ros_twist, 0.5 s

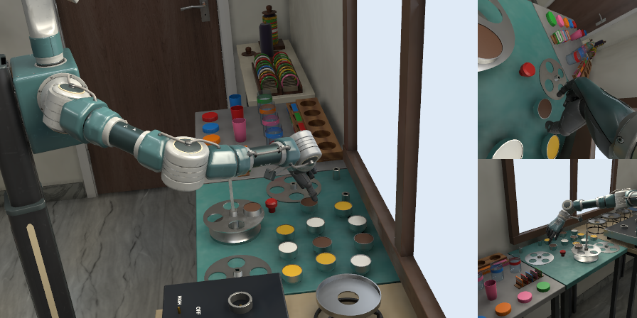R 636 -260 865, 35 0 -94, 0 100 0, 40, tips 15 9 124, 15 84 125, 6 44 74, -10 40 66, -22 40 60. Base. Camera 23 -1631 1745, 26 85 -46, 94 -34 -9

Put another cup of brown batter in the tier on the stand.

twist: {linear: {x: -0.001, y: -0.001, z: -0.056}, angular: {x: -0.01, y: 0.00, z: -0.01}}
gripper: {position: 0.032}
thumb: {thumb_x: 0.000, thumb_y: 0.011, thumb_z: 0.000}
index: {index_x: 0.000, index_y: -0.012, index_z: 0.000}
middle: {middle_x: 0.000, middle_y: 0.000, middle_z: 0.000}
ring: {ring_x: 0.000, ring_y: 0.000, ring_z: 0.000}
little: {little_x: 0.000, little_y: 0.000, little_z: 0.000}
cmd_vel: {linear: {x: 0.000, y: 0.000}, angular: {z: 0.000}}
